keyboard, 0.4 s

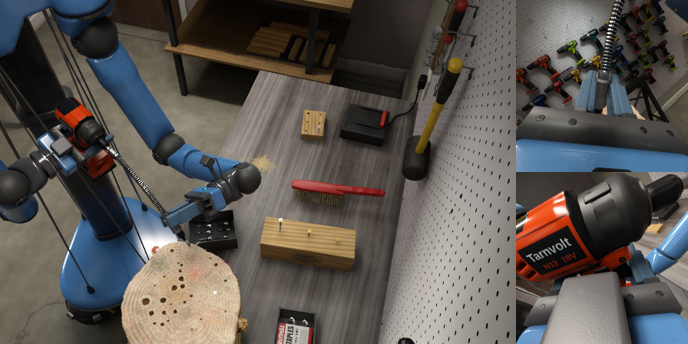R -383 769 703, 65 0 76, 65 51 -56, 66. L -211 866 512, -74 -19 -64, -59 64 50, 21. Base. Camera 1214, -1 80 60, 100 2 0

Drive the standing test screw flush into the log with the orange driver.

R> a17 r5 w19 i1 j1 x3 L> a9 r4 w12 k4 l5 z15
